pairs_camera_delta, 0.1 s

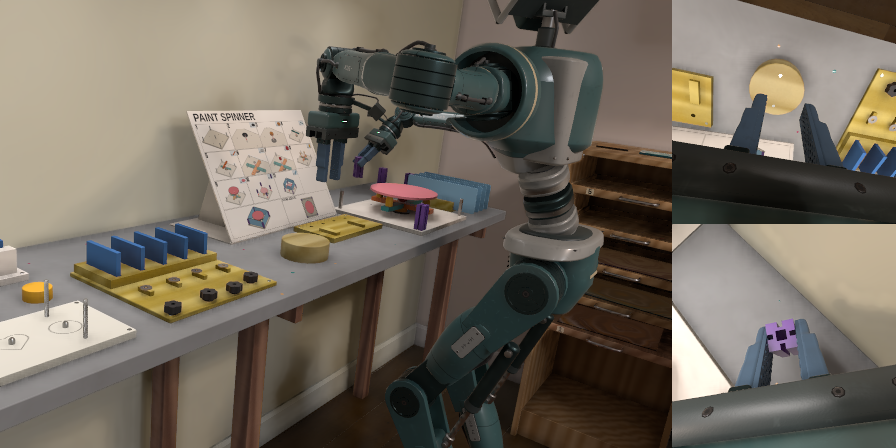R 73 -195 1901, -70 71 -9, -39 -28 88, 23. L -14 -97 1186, -10 96 25, -57 15 -81, 34. Base. Camera 389, 10 -96 -25

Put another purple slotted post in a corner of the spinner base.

R: position x=-8 y=+2 z=-51 rotation rx=+0.1 ry=-5.8 rz=-1.5 grip=-11 | base forward=+0 left=+0 turn_left=+0.0
